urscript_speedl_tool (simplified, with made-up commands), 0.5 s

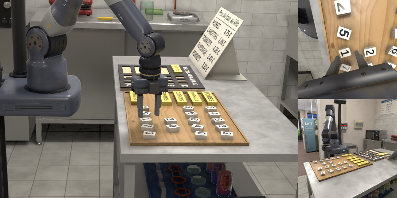R 21 546 1512, 1 100 0, 94 -1 35, 46. Base. Camera 594, 1 31 95, 100 -4 0

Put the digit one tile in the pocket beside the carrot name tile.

speedl(in_tool([0.009, -0.008, 0.005, 0.00, 0.00, 0.00]), a=5)
rq_move(149)
set_base([0.000, 0.000, 0.000])
